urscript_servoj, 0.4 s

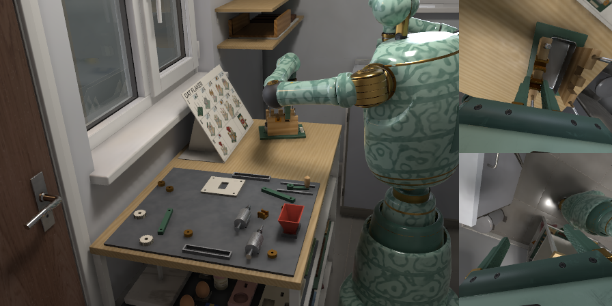R joints 115 101 -87 124 -131 133 -84, 323 -464 209, 1 0 -100, -86 50 0, 110. L joints 89 13 -79 85 117 -120 -30, 519 27 101, 1 1 -100, 63 -77 0, 23. Torso joints 264. Base. Camera -472 1500 772, 60 -67 -43, -76 -65 -5
servoj([2.0141, 1.7565, -1.5268, 2.1716, -2.2916, 2.3175, -1.4624]) # right
rq_move(0) # right
servoj([1.5448, 0.2274, -1.3834, 1.4793, 2.0472, -2.0895, -0.5262]) # left
rq_move(202) # left
set_torso([0.264])
set_base([0.000, 0.000, 0.0000])

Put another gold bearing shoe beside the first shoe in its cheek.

servoj([1.5228, 0.2270, -1.3843, 1.4751, 2.0197, -2.0756, -0.5400]) # left
rq_move(167) # left
